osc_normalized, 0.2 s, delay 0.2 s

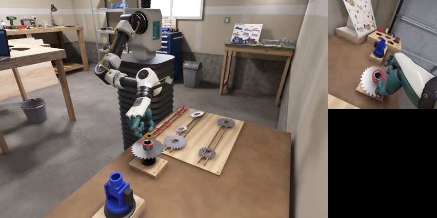R 443 -651 914, 34 -17 -92, 1 -98 18, 30, tips 16 16 107, 16 78 107, 6 43 74, -10 40 66, -21 39 59. Base. Camera 786 -1106 1300, -46 77 -44, 86 51 0

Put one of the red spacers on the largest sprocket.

[-0.003, 0.001, -0.008, 0.038, -0.060, -0.115, 0.37, 0.000, 0.000, 0.000, 0.000, 0.000, 0.000, 0.000, 0.000, 0.000, 0.000, 0.000, 0.000, 0.000, 0.000, 0.000, 0.000, 0.000, 0.000]
